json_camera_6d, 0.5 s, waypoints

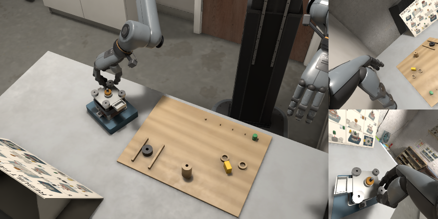R -189 -98 1283, 3 63 78, -100 1 3, 22, tips 17 25 123, 25 65 124, 6 64 123, -13 41 58. L 357 -28 946, 3 64 77, 56 -65 52, 96, tips 17 13 122, 29 -106 123, 6 -107 125, -18 -107 121. Base. Camera 1038, -3 -64 -77
{"right": {"position": [-0.189, -0.098, 1.283], "rotation": [-0.018, 0.779, -0.627, -0.999, 0.005, 0.034], "gripper": 0.022, "thumb": [0.017, 0.025, 0.123], "index": [0.025, 0.065, 0.124], "middle": [0.006, 0.064, 0.123], "ring": [-0.013, 0.041, 0.058]}, "left": {"position": [0.357, -0.028, 0.946], "rotation": [-0.831, -0.411, 0.375, 0.555, -0.652, 0.517], "gripper": 0.096, "thumb": [0.017, 0.013, 0.122], "index": [0.029, -0.106, 0.123], "middle": [0.006, -0.107, 0.125], "ring": [-0.018, -0.107, 0.121]}, "base": [0.000, 0.000, 0.000]}

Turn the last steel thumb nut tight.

{"right": {"position": [-0.189, -0.095, 1.282], "rotation": [0.723, 0.519, -0.456, -0.690, 0.573, -0.442], "gripper": 0.020, "thumb": [0.017, 0.025, 0.123], "index": [0.025, 0.061, 0.124], "middle": [0.006, 0.061, 0.124], "ring": [-0.013, 0.040, 0.067]}, "left": {"position": [0.357, -0.029, 0.946], "rotation": [-0.832, -0.410, 0.375, 0.554, -0.651, 0.518], "gripper": 0.096, "thumb": [0.017, 0.013, 0.122], "index": [0.029, -0.106, 0.123], "middle": [0.006, -0.107, 0.125], "ring": [-0.018, -0.107, 0.121]}, "base": [0.000, 0.000, 0.000]}
